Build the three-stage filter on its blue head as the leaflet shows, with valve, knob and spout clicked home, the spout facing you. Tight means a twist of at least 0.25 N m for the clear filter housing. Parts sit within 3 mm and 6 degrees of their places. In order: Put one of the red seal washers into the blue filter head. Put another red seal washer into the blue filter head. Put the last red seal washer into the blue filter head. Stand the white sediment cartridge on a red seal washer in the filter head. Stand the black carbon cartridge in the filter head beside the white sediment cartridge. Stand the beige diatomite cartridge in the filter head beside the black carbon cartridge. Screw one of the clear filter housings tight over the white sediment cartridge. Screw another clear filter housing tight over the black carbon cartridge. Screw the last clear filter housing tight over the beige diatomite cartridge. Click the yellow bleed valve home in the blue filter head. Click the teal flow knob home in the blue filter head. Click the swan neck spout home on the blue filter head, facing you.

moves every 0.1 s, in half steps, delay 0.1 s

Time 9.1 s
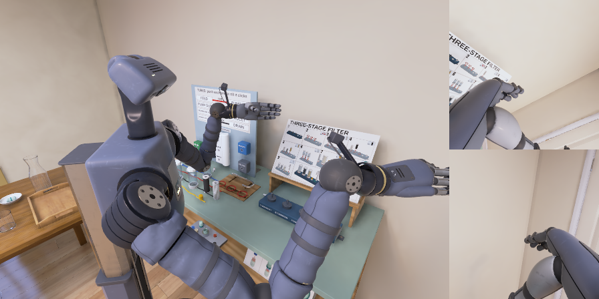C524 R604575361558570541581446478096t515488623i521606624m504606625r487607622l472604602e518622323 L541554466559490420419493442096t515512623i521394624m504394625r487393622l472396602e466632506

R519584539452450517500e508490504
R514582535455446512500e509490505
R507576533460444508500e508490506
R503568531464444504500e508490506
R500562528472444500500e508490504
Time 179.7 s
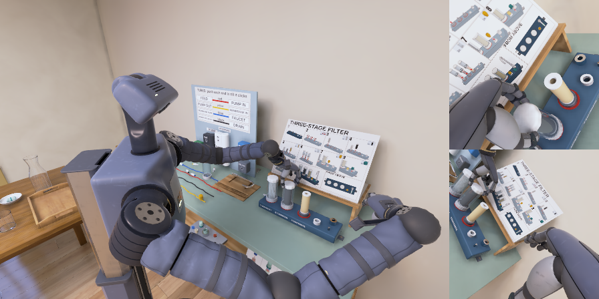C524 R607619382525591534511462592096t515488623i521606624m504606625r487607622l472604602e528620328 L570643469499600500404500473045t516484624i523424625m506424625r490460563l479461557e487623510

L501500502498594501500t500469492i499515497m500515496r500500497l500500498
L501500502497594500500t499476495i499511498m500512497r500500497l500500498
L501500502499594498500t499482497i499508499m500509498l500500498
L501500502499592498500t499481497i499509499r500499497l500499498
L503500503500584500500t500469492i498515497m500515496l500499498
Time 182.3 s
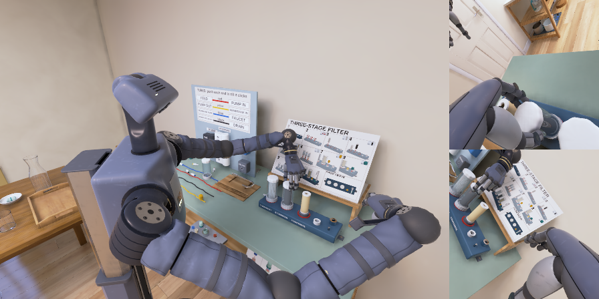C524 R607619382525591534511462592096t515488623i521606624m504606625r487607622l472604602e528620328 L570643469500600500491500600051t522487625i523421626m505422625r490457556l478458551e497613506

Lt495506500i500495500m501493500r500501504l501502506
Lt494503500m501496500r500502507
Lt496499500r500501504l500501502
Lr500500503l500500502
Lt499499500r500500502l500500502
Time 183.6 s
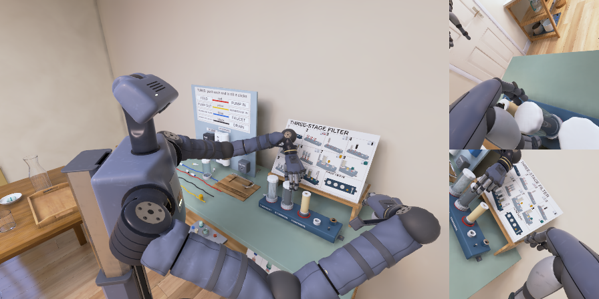C524 R607619382525591534511462592096t515488623i521606624m504606625r487607622l472604602e528620328 L570643469500600500491500600062t516492625i523415626m506415625r490460566l479461559e497615505

Le505522478
hold
hold
hold
L498482501500494497500
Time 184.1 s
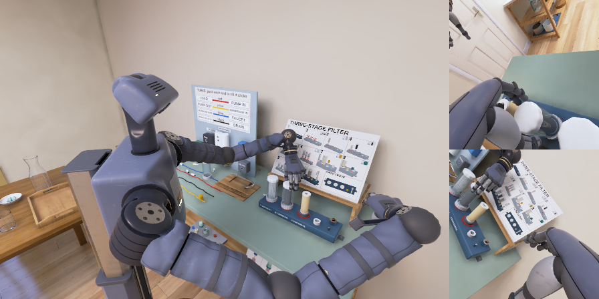C524 R607619382525591534511462592096t515488623i521606624m504606625r487607622l472604602e528620328 L570643469500600500491500600062t516492625i523415626m506415625r490460566l479461559e498620500

L494460505499488496500
L480436522501480494500
L464424541501472492500t499503500i500497500m500497500
L447430558502468490500
L436448570502468490500
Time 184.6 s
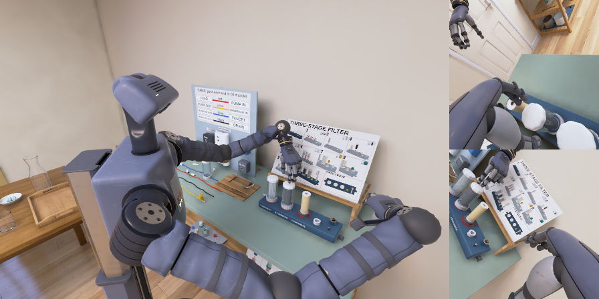C524 R607619382525591534511462592096t515488623i521606624m504606625r487607622l472604602e528620328 L566631474504600501477500597063t515492625i523414626m506414625r490460566l479461559e493619507

L429466577505468491500t500501500
L426478580505468491500
L423488580504468492500
L422494578505468491500
L421500574506468492500e376486541
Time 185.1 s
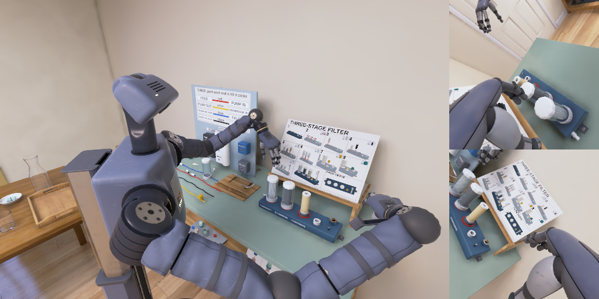C524 R607619382525591534511462592096t515488623i521606624m504606625r487607622l472604602e528620328 L548622494513599507449500586068t515495625i523412626m506412625r490460566l479461559e469618523

L421502571506468492500e386498522
L423506570506468492500e400520502
L423510570508468494500e413540487
L421514568509468495500e427556472
L417518569509468495500
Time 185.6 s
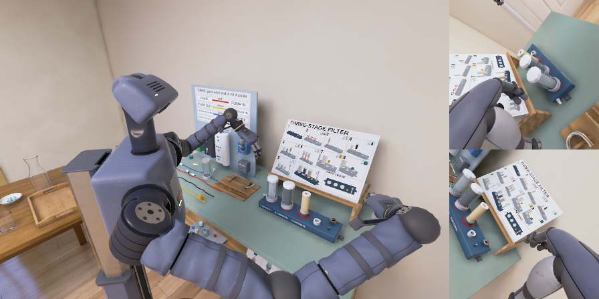C524 R607619382525591534511462592096t515488623i521606624m504606625r487607622l472604602e528620328 L528623513518597518427501568068t515495625i523412626m506412625r490460566l479461559e440621528

L412522569507468496500
L410524567509470498500
L410524564509472498500
L412526563507476499500
L411530562506478501500
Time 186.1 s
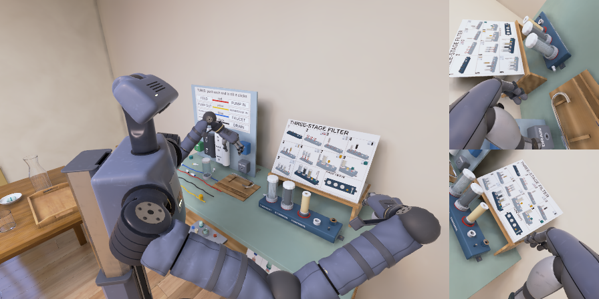C524 R607619382525591534511462592096t515488623i521606624m504606625r487607622l472604602e528620328 L505627532516594530411501545068t515495625i523412626m506412625r490460566l479461559e424636516

L409534560506480501500
L408536559504484499500
L410538557504486499500
L413544555503488500500
L416548549503490500500
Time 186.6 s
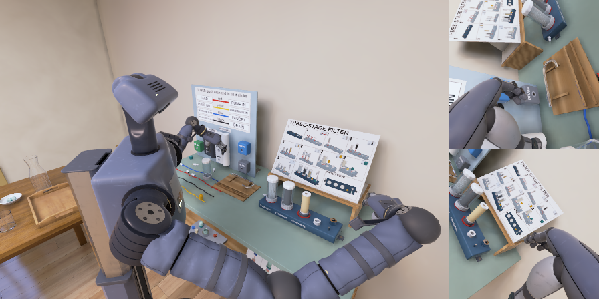C524 R607619382525591534511462592096t515488623i521606624m504606625r487607622l472604602e528620328 L481635548512592537405501530068t515495625i523412626m506412625r490460566l479461559e412645503

L436544535503492500500
L461538522
L482524510501498502500
hold
hold
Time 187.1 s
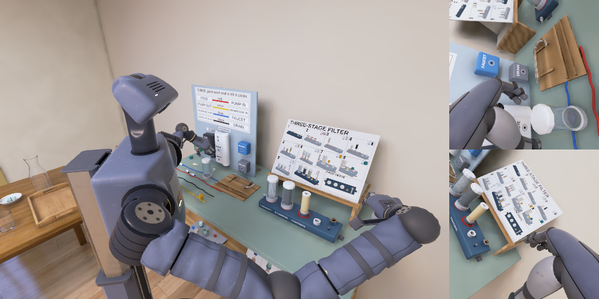C524 R607619382525591534511462592096t515488623i521606624m504606625r487607622l472604602e528620328 L466645556510592539403501524068t515495625i523412626m506412625r490460566l479461559e407648495

hold
L500516500
L500534500500502503500
L500540500
L500532500500502500500
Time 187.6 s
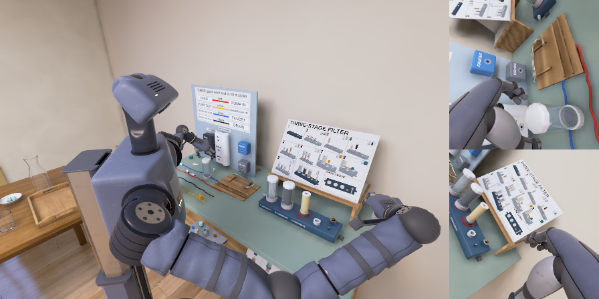C524 R607619382525591534511462592096t515488623i521606624m504606625r487607622l472604602e528620328 L466649556510592539403500525068t515495625i523412626m506412625r490460566l479461559e406649493

L500518500
hold
hold
Lt500497500i500503500m500504500
Lt500489500i500511500m500512500
Lt500489500m500512500
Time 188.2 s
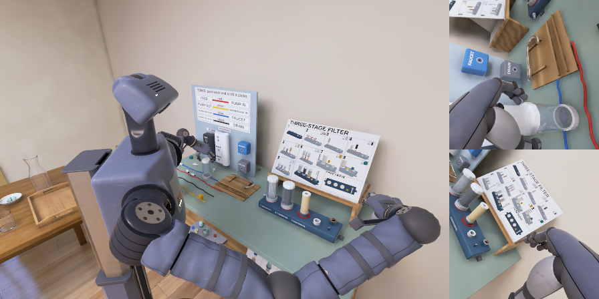C524 R607619382525591534511462592096t515488623i521606624m504606625r487607622l472604602e528620328 L466653556510592539403500525067t515494625i523412626m506412625r490460566l479461559e406650491

Lt500490500i500511500m500512500
Lt500495500i500505500m500505500
Lt500495499i500502499m500503499
Lt501481496i499507498m500507497r500499498l500500498
Lt502468492i499514497m500513495r500500497
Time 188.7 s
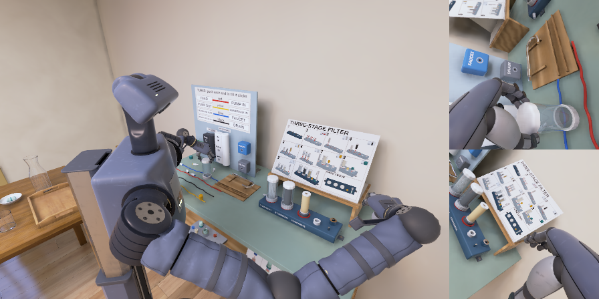C524 R607619382525591534511462592096t515488623i521606624m504606625r487607622l472604602e528620328 L466653556510592539403500525048t515487625i524423626m506424626r490460566l479461559e406650491

Lt503466491i499516497m499516495l501500497
Lt502466491i499519497m499518495r500500497
Lr500500497l501499498
Ll500500498
Lt503465490i498518496r500500497l500500498
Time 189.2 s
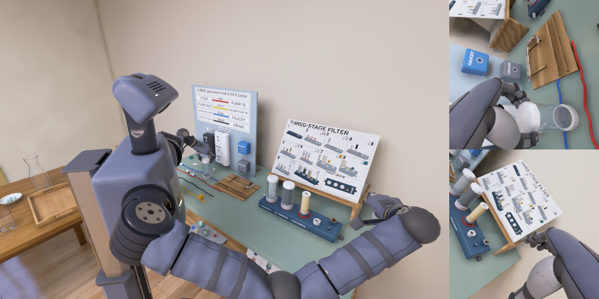C524 R607619382525591534511462592096t515488623i521606624m504606625r487607622l472604602e528620328 L467653556510592539403500525045t515485624i524424625m506425625r490460561l479460556e406650491

L502498499
L507488496r500499497l500499498
L518476493500502500500
L541464487500504500500
L563454479500504500500r500499498l500499498
L581450472500504500500e539488543
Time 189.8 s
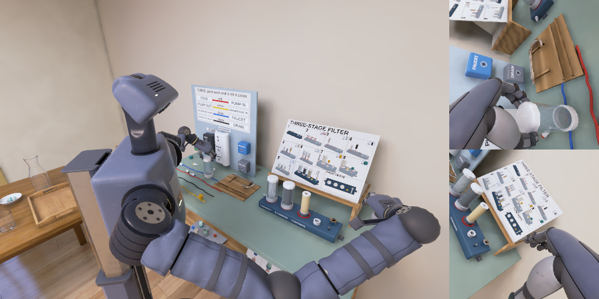C524 R607619382525591534511462592096t515488623i521606624m504606625r487607622l472604602e528620328 L471649555510592539404500527045t515484624i524424625m506425625r490459558l479459553e408649494

L590450464500506500500
L593452461500506500500r499499499
L592454460499506498500
L592454457499508498500
L592456454499508498500
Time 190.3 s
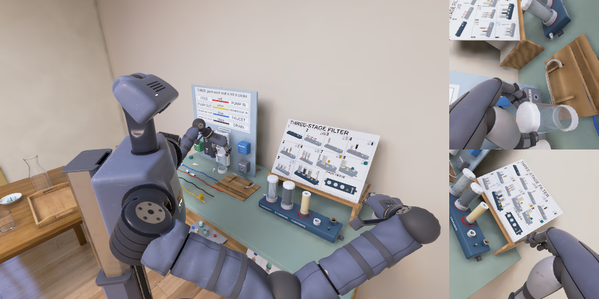C524 R607619382525591534511462592096t515488623i521606624m504606625r487607622l472604602e528620328 L494636546512592538405499531045t515484624i524424625m506425625r490458556l478459551e419644507

L591456453500508497500
L588458450500508497500
L587458448500508500500
L587458445499508498500e561446545
L586458441499508498500e565442540
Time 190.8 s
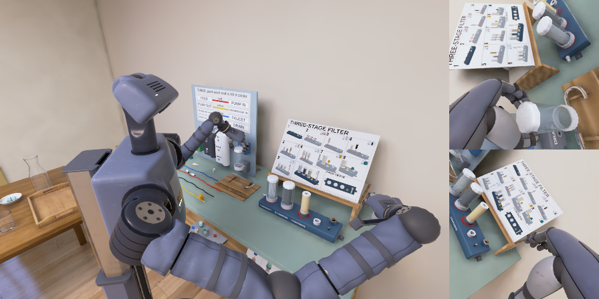C524 R607619382525591534511462592096t515488623i521606624m504606625r487607622l472604602e528620328 L518625533514592537407499538045t515484624i524424625m506425625r490458556l478459551e432632520

L586460438499510498500
L582460436499510498500
L579460432497510497500e581454513
L576460429497510497500e597478494
L578462425499510498500e610492479
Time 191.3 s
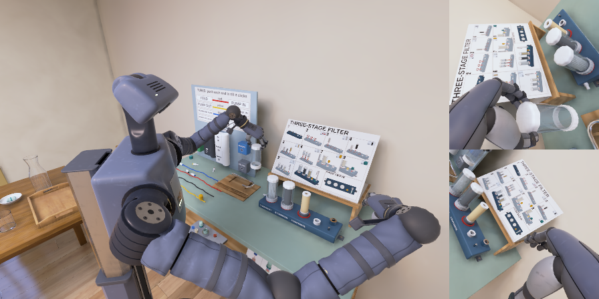C524 R607619382525591534511462592096t515488623i521606624m504606625r487607622l472604602e528620328 L540615517517592536411499545045t515484624i524424625m506425625r490458556l478459551e451616529

L575462422499508498500
L571462417499508498500
L567466415500508497500
L564468415500508497500
L563472413499508498500
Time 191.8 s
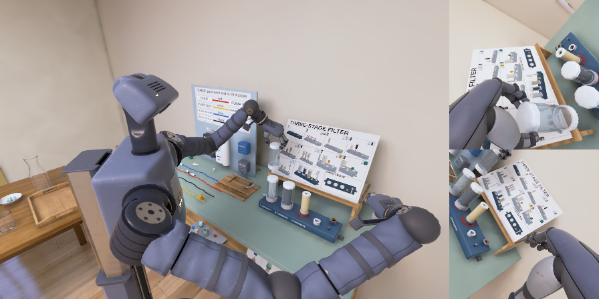C524 R607619382525591534511462592096t515488623i521606624m504606625r487607622l472604602e528620328 L560605496520592534414500551045t515484624i524424625m506425625r490458556l478459551e479613520

L562476412500508500500
L559482409500506500500
L558490407499506498500
L554504405499506498500
L549518409499506498500
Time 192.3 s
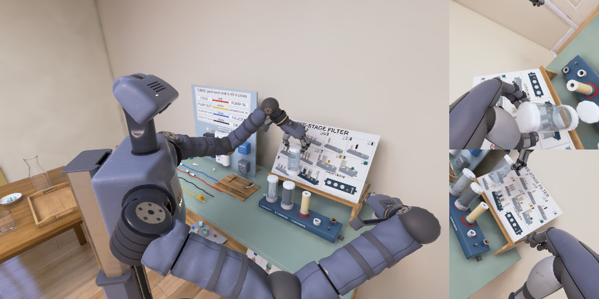C524 R607619382525591534511462592096t515488623i521606624m504606625r487607622l472604602e528620328 L576600472521592532417500556045t515484624i524424625m506425625r490458556l478459551e500609505

L538540427
L527554448502504499500
L514554473500504500500
L505540491
L499520498499502498500
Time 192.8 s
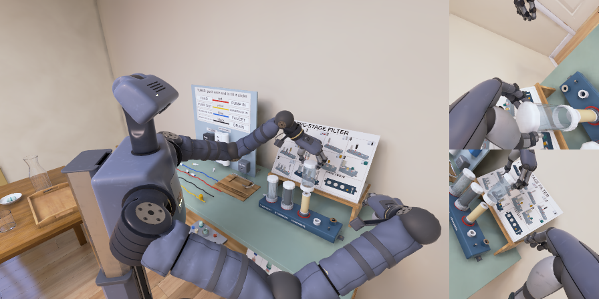C524 R607619382525591534511462592096t515488623i521606624m504606625r487607622l472604602e528620328 L585610455523592531420499560045t515484624i524424625m506425625r490458556l478459551e507612494

hold
hold
hold
L500506500498500501500
L501518502
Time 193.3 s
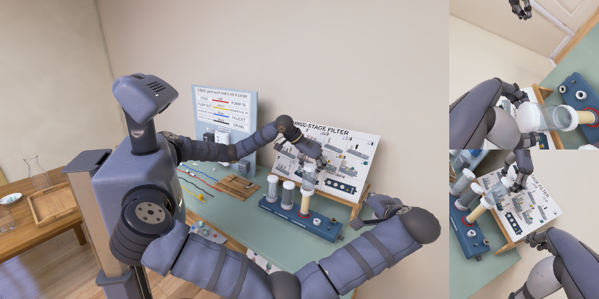C524 R607619382525591534511462592096t515488623i521606624m504606625r487607622l472604602e528620328 L585613455523592531420500560045t515484624i524424625m506425625r490458556l478459551e505614495

L501536502
L500552500
L499562498
L500568500
L500570500
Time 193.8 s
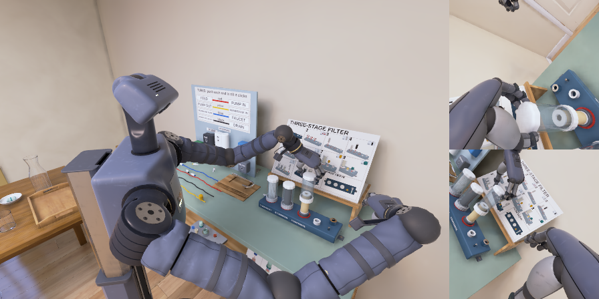C524 R607619382525591534511462592096t515488623i521606624m504606625r487607622l472604602e528620328 L586625455523593530420500560045t515484624i524424625m506425625r490458556l478459551e502620495

L500566500
L499550498t504465491i497519496m500517495r500499500
L497534500
L500522500
L500518500
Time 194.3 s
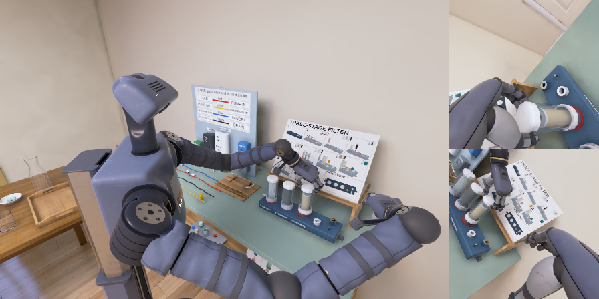C524 R607619382525591534511462592096t515488623i521606624m504606625r487607622l472604602e528620328 L586639455523593530420500560045t516485624i523424625m506425625r490457556l478459551e497627496

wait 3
L501500502t502473494i499514497m500512496
Lt500490499i500505499m500504499
Lt500501500i500499500m500499500
Lt500502500i500498500m500498500
Lt500503500i499497500m500497500
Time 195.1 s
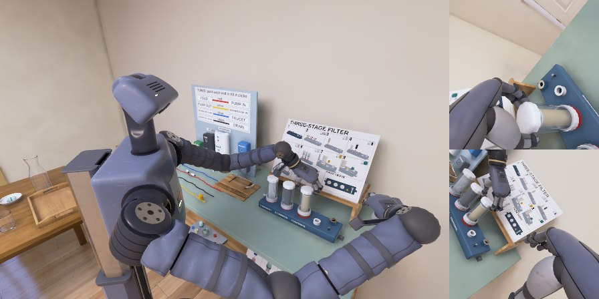C524 R607619382525591534511462592096t515488623i521606624m504606625r487607622l472604602e528620328 L586641455523593530420500560049t516487625i523423625m506424626r490457556l478459551e496628496

Lt500503500i499496500m500496500
Lt499506500i500492500m500493500r500502503l500500503
L499500498t499504500i501495500r500502506l500501503
Lt499501500r500501504l501502506
Lr500500503l500501504
L500500500498498501500r500500502l500500503
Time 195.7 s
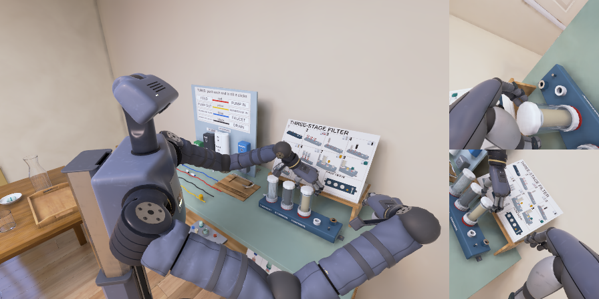C524 R607619382525591534511462592096t515488623i521606624m504606625r487607622l472604602e528620328 L586641455523593530420500560062t515493625i523415626m506416625r490459561l478460554e496628496

L501498502492494506500t500499500l500500502
L501498502485488513500r500500502
L504496502479484515500r500500502
L503498503476482515500r500500502l501500501
L504496505476480515500r500500502
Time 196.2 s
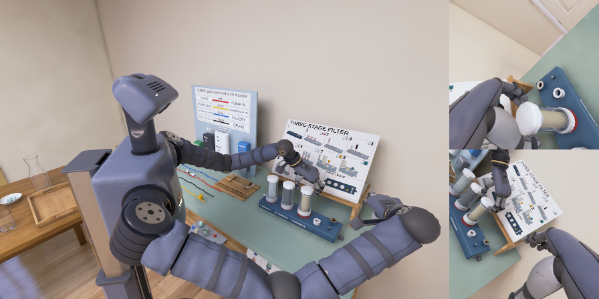C524 R607619382525591534511462592096t515488623i521606624m504606625r487607622l472604602e528620328 L586641455514597522416500554060t515491625i523415625m506416625r490459564l478460558e498628494

L501498504476482515500
L501496504476482512500r500501501l500501501
L501500504479478510500r500501501
L501500502488452505500
L500500500496424501500
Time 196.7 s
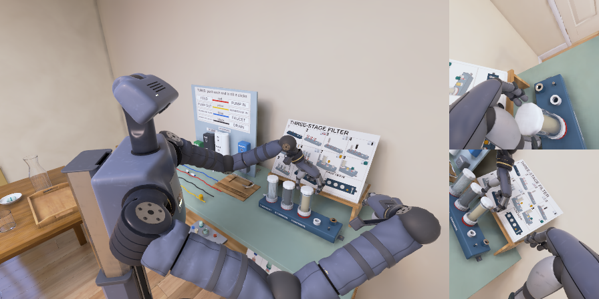C524 R607619382525591534511462592096t515488623i521606624m504606625r487607622l472604602e528620328 L586640455500600502408499538060t515491625i523415625m506416625r490460566l479461560e499628492

L499498498500408500500
L499498498502406499500t500497500i500504500m500504500
L500498497502406499500t500490500i500505500m500505500
L502498499502412499500t500496500m500505500
L502498499503444500500t500496500i500505500m500505500
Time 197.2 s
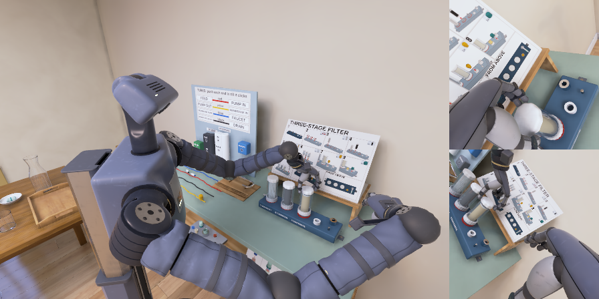C524 R607619382525591534511462592096t515488623i521606624m504606625r487607622l472604602e528620328 L586641455499600499408499462055t515488625i523418625m506419626r490460566l478461560e502631483

L500498500503482500500t501502500i500505500m500504500
Lt501492499i500503500m500503499r500500499l500500499
L498500501500512500500t502478496i500508498m500509497r500500497l501499498
L500500500500544500500t503465491i499514497m500514495l501500497
L501500502500580500500t503465491i499515497m500515496r500500497l501499497
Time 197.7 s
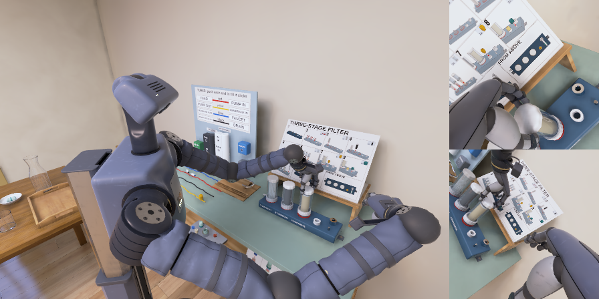C524 R607619382525591534511462592096t515488623i521606624m504606625r487607622l472604602e528620328 L586641455500600499418499443047t515486624i523423625m506423625r490460565l478461559e505630478

L501500502500598500500t503463490i498517497m500518495r500500497
L501500502500602500500t502465490r500500497l501500498
L501500502499602498500t501469492i498515497m500515496r500500497l500500498
L501500502499602498500t500475494i499511498m500512497r500500497l500500498
L501500502500602500500t499481497i499508499m500509498l500500498
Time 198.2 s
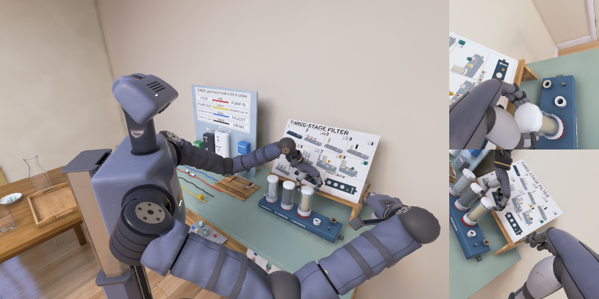C524 R607619382525591534511462592096t515488623i521606624m504606625r487607622l472604602e528620328 L586641455499600500402499522045t516485624i524425625m506424625r490460561l479461555e499629491

L501500502500602500500t498486498i499506499m500506499r500499497l500499498
L503500503498602501500t498489498i499504499m500505499l500499498
L504500502497602500500t497491499i500503500m500504500
L503500500499602498500t497489499i500505500m500505499r500498499l500499499
L503500500499596498500t498490499r500499500
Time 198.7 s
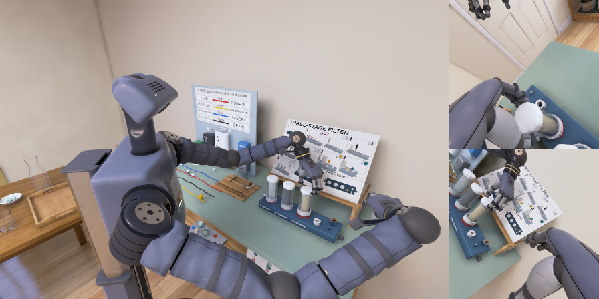C524 R607619382525591534511462592096t515488623i521606624m504606625r487607622l472604602e528620328 L585641455499600501458499591047t516485624i524423625m506424625r490459557l478459552e506618490

L503500500500564500500t499497500i499502500m500502500
L503500500500528500500t500501500i499500500m500499500r500501500l500501501
Lt499502500i499498500m500498500r500501500
L501500502500498500500t499503500i500497500m500497500
L501500502500486500500t499504500i500496500m500496500
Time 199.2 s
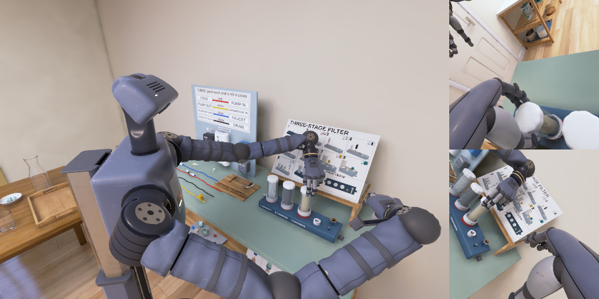C524 R607619382525591534511462592096t515488623i521606624m504606625r487607622l472604602e528620328 L586641455500600500505500600050t517487625i524422626m507422626r490459557l478460552e515607482

L500500500500472500500t499504500i500494500m500494500r500501504l501500502
L498502501501444502500i500496500
L498500501501418502500r499499505l501501505
L498500501500404500500t499500500r499499504
L499500498499402498500r500500504l500501504
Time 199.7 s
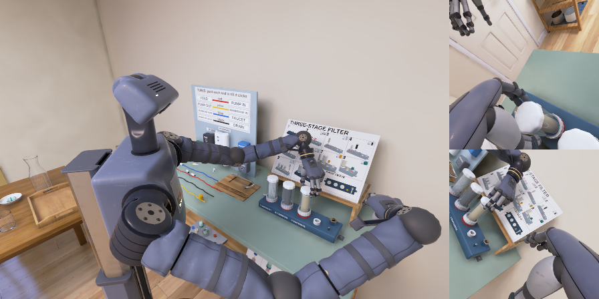C524 R607619382525591534511462592096t515488623i521606624m504606625r487607622l472604602e528620328 L586641455499600501466498594060t516491625i524416626m507416626r490460561l479460555e508617489

L499498498499402498500
L500498497500402500500r500500502l500500502
L500500497500402500500
L500500497500402500500r500500501
L499500498500402500500
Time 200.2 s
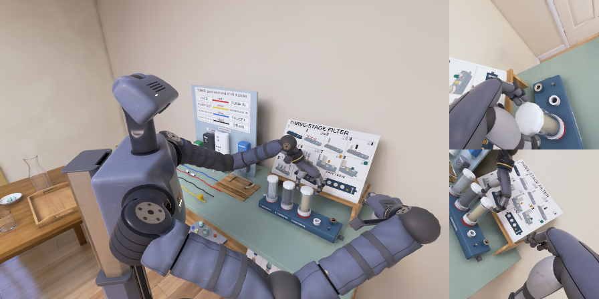C524 R607619382525591534511462592096t515488623i521606624m504606625r487607622l472604602e528620328 L586641455499600500405499532060t515491625i524416626m507415626r490460565l479461559e499628493

L500500500500402500500t500497500i500503500m500505500
L500500500500402500500t500496500i500504500
L502498499500410500500m500505500
L500500497501444502500t500496500i500505500m500506500
Lt500501500i500505500
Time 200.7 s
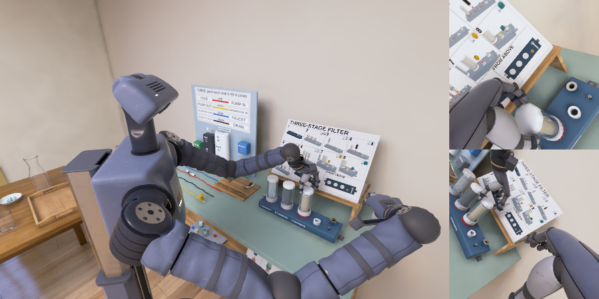C524 R607619382525591534511462592096t515488623i521606624m504606625r487607622l472604602e528620328 L586641455501600499415500448054t515488625i524419626m507420626r490460566l479461560e504630481

L500500503501500502500t500498499i500502499m500502499
L498500501500512500500t501484498i499506499m500507498r500500498l500500498
L498500501498544501500t502470494i499512498m499513496r500500497l501500497
L500500500500580503500t502465491i498515497m499516495
L501500502500598500500r500500497l501499497
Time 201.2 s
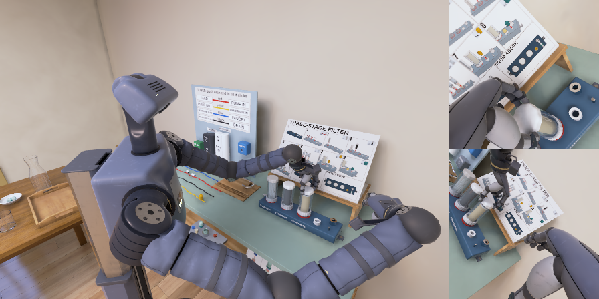C524 R607619382525591534511462592096t515488623i521606624m504606625r487607622l472604602e528620328 L586641455499600499412499452046t515485624i524424625m506424625r490460564l479461558e504630482

L500500503499602498500t502465490i498517496m500519494r500500497
L500500503499602498500t501468492i499515497m500517495l500500498
L503500503500602500500t499474494i499513498m500514497r500500497l500500498
L503500503500602500500t498480497i499510499m500511498l500500498
L503500503499602498500t497485497i499507499m500508498r500499497l500499498
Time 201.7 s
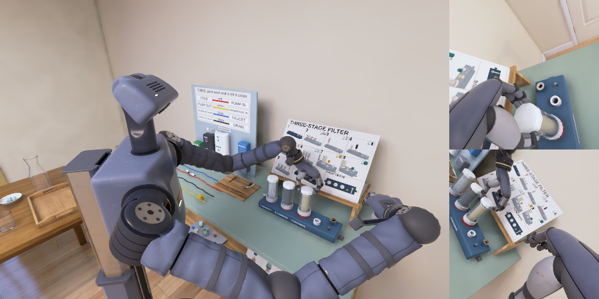C524 R607619382525591534511462592096t515488623i521606624m504606625r487607622l472604602e528620328 L586641455499600501408499540045t517485624i524425625m506425625r490460560l479460555e499627493

L503500503497602500500t497489498i500505499m501506498l500499498
L503502503500602500500t496491499i500504499m501505499
L503502503500602500500t496492499r499499499l500499499
L503500503500594500500t496487498i499506499m500508498
L504500502500560500500t497479496i498510498m499512497r499498500
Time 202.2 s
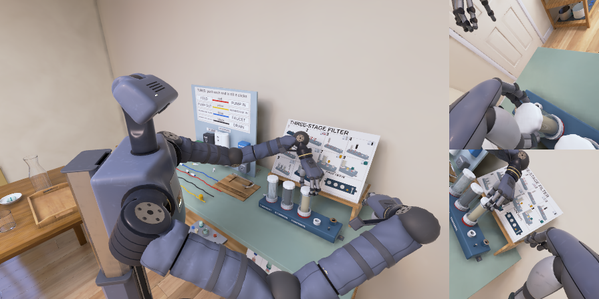C524 R607619382525591534511462592096t515488623i521606624m504606625r487607622l472604602e528620328 L585641455500600501476499597047t517486624i525424625m507424625r490459557l478459552e509614488

L504500502500524500500t497472494i498514498m499515496r500499499
Lt497471494m499515496r500499499
Lt497473494
Lt498480496i499511498m500511497
L503500500500502500500t499494499i499504499m500504499
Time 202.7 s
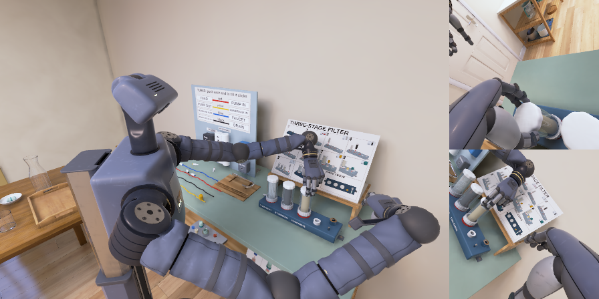C524 R607619382525591534511462592096t515488623i521606624m504606625r487607622l472604602e528620328 L585641455500600501503499600045t516484624i525424626m506424625r490457556l478458551e514608483

L504500502500504500500t500501500i500499500m500499500
L504500502500502500500t500502500i500498500m500498500
L503500500500496500500t499503500i500497500m500497500
L501500502500486500500t499504500i500496500m500496500
L500500500500472500500t499505500i499493500m500494500r500502504l500501502
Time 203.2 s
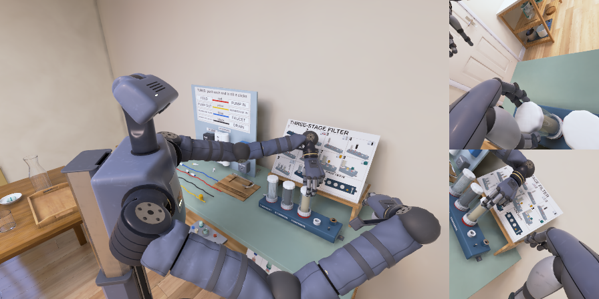C524 R607619382525591534511462592096t515488623i521606624m504606625r487607622l472604602e528620328 L586641455500600500503500600051t517487624i525421625m507421626r490457556l478458551e514607482

L498502501501444502500t499503500i499495500r500501504l501502505
L498500501500418500500
L498500501500406500500t499500500r500501506l500501502
L497498500500402500500l500500502
L499498498500402500500r500501505
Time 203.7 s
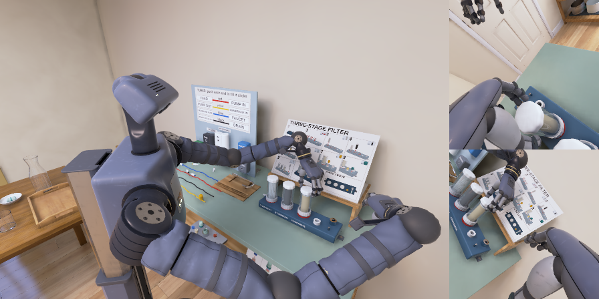C524 R607619382525591534511462592096t515488623i521606624m504606625r487607622l472604602e528620328 L586641455499600501450499586060t516491624i524415625m507416626r490459561l479460556e505619492

L500500497499402498500r500500502
L500500497499402498500l500500502
L499500498500402500500
L500500497500402500500
L500500497500402500500t500496500i500504500m500505500l501500501
